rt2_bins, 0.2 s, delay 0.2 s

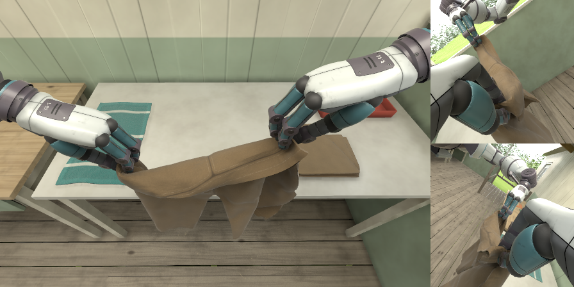R 350 -131 451, 0 30 -95, -3 95 30, 0, tips 17 53 151, 26 69 154, 6 71 156. L 349 189 374, 0 -25 -97, 3 97 -25, 0, tips 22 -51 151, 26 -72 154, 6 -67 153. Base. Head 0 52. Camera 138 0 715, 61 0 -79, 0 -100 0

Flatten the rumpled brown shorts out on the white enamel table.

0 128 129 104 125 129 128 255 128 128 128 128 128 128 128 128 128 128 130 104 130 128 128 255 128 128 128 128 128 128 128 128 128 128 128 128 128 128
